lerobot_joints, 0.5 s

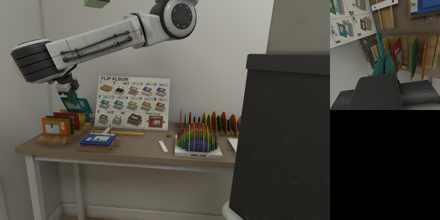R joints -86 70 91 90 -87 -62 124, 814 234 158, 44 -28 -85, -71 47 -52, 7. Torso joints 489. Base. Camera -217 330 372, 84 -49 -25, -49 -87 4
{"j1.pos": -86.5, "j2.pos": 69.6, "j3.pos": 91.3, "j4.pos": 89.6, "j5.pos": -86.5, "j6.pos": -61.6, "j7.pos": 124.3, "grip.pos": 8, "t1.pos": 489.1, "forward.pos": 0.0, "left.pos": 0.0, "turn_left.pos": 0.0}

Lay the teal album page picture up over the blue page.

{"j1.pos": -116.2, "j2.pos": 47.7, "j3.pos": 97.2, "j4.pos": 102.3, "j5.pos": -98.7, "j6.pos": -54.1, "j7.pos": 132.4, "grip.pos": 0, "t1.pos": 489.2, "forward.pos": 0.0, "left.pos": 0.0, "turn_left.pos": 0.0}
